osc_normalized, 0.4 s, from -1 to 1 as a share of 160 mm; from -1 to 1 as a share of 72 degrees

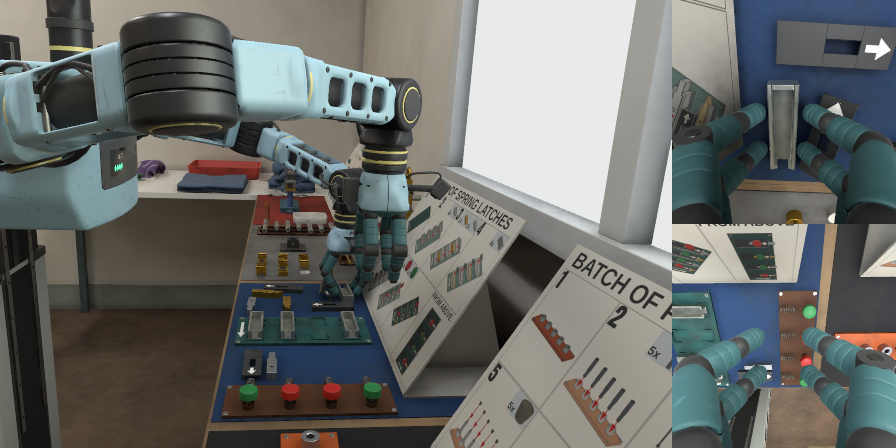R 508 -196 190, 0 0 -100, 0 -100 0, 29, tips 19 -23 131, 19 23 131, -19 23 131, -19 -23 131. L 515 177 22, 0 0 -100, -100 -5 0, 29, tips 19 23 131, 19 -23 131, -19 -23 131, -19 20 130. Base. Camera 371 -888 419, 11 97 -24, 99 -10 4

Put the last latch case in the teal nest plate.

[0.000, 0.000, 0.000, 0.000, 0.000, 0.000, 0.48, 0.000, 0.000, 0.000, 0.000, 0.000, 0.000, 0.000, 0.000, 0.000, 0.000, 0.000, 0.000, 0.000, 0.000, 0.000, 0.000, 0.000, 0.000, 0.64, 0.000, -0.026, 0.000, 0.000, 0.032, 0.000, 0.000, 0.032, 0.000, 0.000, -0.039, -0.004, 0.000, 0.000, 0.000]
